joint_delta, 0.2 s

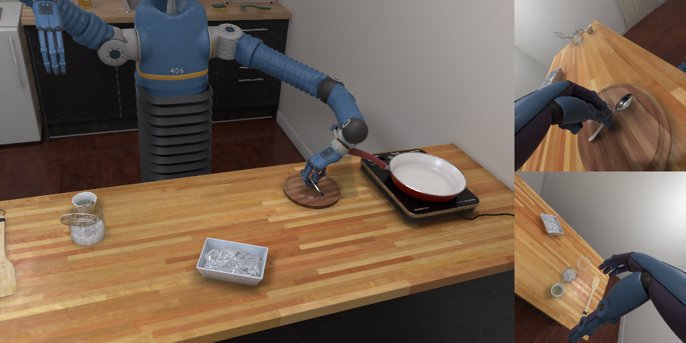R joints -6 131 29 99 -65 63 -151, 660 -431 1363, 0 0 -100, 100 0 0, 116, tips 15 -27 139, 23 111 142, 6 111 142, -11 112 137. L joints 78 45 -63 73 109 -85 -54, 831 339 940, -11 -2 -99, -15 99 0, 3, tips 15 -34 144, 24 -52 142, 7 -52 142, -9 -36 58. Torso joints 327. Camera 2010 -362 1893, -76 31 -57, 33 94 8

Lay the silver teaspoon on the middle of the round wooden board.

R501499500501500501500500 L502486496476509472486497t501493499i499504499m500504498r500500500
